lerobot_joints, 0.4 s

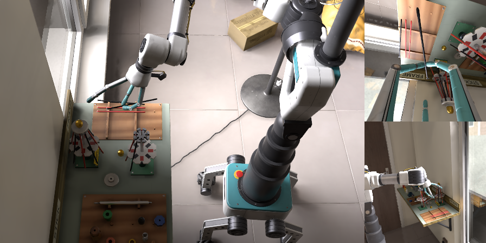R joints 97 35 -108 121 64 -69 15, 590 -31 172, 36 11 -93, 20 96 19, 81, tips 0 -6 199, 8 4 200, -108 63 186. Torso joints 362. Base. Camera 421 857 1493, -3 -53 -84, -100 -5 6
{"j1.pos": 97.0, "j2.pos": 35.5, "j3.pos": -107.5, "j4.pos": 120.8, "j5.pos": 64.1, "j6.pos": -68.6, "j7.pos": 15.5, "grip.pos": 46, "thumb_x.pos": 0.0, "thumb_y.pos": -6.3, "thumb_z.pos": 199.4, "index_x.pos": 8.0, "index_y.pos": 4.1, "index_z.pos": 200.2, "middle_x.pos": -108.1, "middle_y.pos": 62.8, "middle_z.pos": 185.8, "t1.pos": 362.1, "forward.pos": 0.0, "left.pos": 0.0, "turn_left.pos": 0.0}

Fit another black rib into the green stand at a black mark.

{"j1.pos": 104.0, "j2.pos": 33.7, "j3.pos": -102.9, "j4.pos": 132.8, "j5.pos": 73.6, "j6.pos": -68.9, "j7.pos": 4.8, "grip.pos": 37, "thumb_x.pos": 0.0, "thumb_y.pos": -2.5, "thumb_z.pos": 198.4, "index_x.pos": 3.1, "index_y.pos": -3.2, "index_z.pos": 197.4, "middle_x.pos": -108.2, "middle_y.pos": 62.9, "middle_z.pos": 185.7, "t1.pos": 364.4, "forward.pos": -0.2, "left.pos": 0.0, "turn_left.pos": 0.0}
